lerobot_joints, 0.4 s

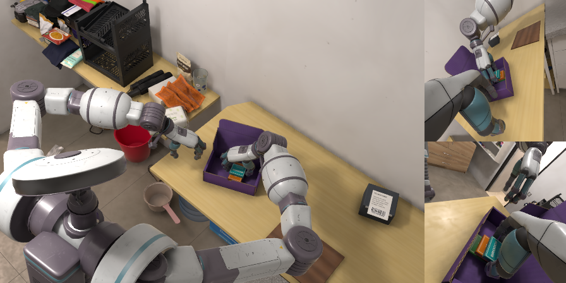R joints 78 38 -77 83 104 -65 -72, 707 -84 949, 12 3 -99, -26 97 0, 64, tips 21 15 153, 30 100 154, 6 100 155. L joints 83 54 -84 120 62 -53 15, 602 96 1021, 8 6 -99, -59 81 0, 60, tips 22 -17 153, 30 -98 154, 6 -98 154. Torso joints 550. Base. Camera -294 -599 2486, 53 34 -77, 57 -82 3
{"right_j1.pos": 78.4, "right_j2.pos": 37.8, "right_j3.pos": -77.4, "right_j4.pos": 83.1, "right_j5.pos": 104.3, "right_j6.pos": -64.6, "right_j7.pos": -71.7, "right_grip.pos": 54, "right_thumb_x.pos": 21.1, "right_thumb_y.pos": 15.2, "right_thumb_z.pos": 153.1, "right_index_x.pos": 29.8, "right_index_y.pos": 99.8, "right_index_z.pos": 154.4, "right_middle_x.pos": 5.5, "right_middle_y.pos": 100.2, "right_middle_z.pos": 154.7, "left_j1.pos": 83.2, "left_j2.pos": 53.7, "left_j3.pos": -84.0, "left_j4.pos": 119.6, "left_j5.pos": 61.8, "left_j6.pos": -52.7, "left_j7.pos": 14.9, "left_grip.pos": 51, "left_thumb_x.pos": 21.6, "left_thumb_y.pos": -17.3, "left_thumb_z.pos": 153.3, "left_index_x.pos": 29.7, "left_index_y.pos": -98.0, "left_index_z.pos": 154.4, "left_middle_x.pos": 6.3, "left_middle_y.pos": -98.0, "left_middle_z.pos": 154.1, "t1.pos": 549.5, "forward.pos": 0.0, "left.pos": 0.0, "turn_left.pos": 0.0}

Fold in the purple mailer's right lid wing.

{"right_j1.pos": 79.6, "right_j2.pos": 38.3, "right_j3.pos": -76.6, "right_j4.pos": 84.4, "right_j5.pos": 104.6, "right_j6.pos": -65.9, "right_j7.pos": -70.1, "right_grip.pos": 45, "right_thumb_x.pos": 21.1, "right_thumb_y.pos": 20.8, "right_thumb_z.pos": 153.1, "right_index_x.pos": 29.8, "right_index_y.pos": 94.0, "right_index_z.pos": 154.4, "right_middle_x.pos": 5.6, "right_middle_y.pos": 93.9, "right_middle_z.pos": 154.7, "left_j1.pos": 83.2, "left_j2.pos": 53.7, "left_j3.pos": -84.0, "left_j4.pos": 119.6, "left_j5.pos": 61.8, "left_j6.pos": -52.7, "left_j7.pos": 14.9, "left_grip.pos": 51, "left_thumb_x.pos": 21.4, "left_thumb_y.pos": -17.6, "left_thumb_z.pos": 153.3, "left_index_x.pos": 29.5, "left_index_y.pos": -97.6, "left_index_z.pos": 154.4, "left_middle_x.pos": 6.3, "left_middle_y.pos": -97.6, "left_middle_z.pos": 153.9, "t1.pos": 549.6, "forward.pos": 0.0, "left.pos": 0.0, "turn_left.pos": 0.0}
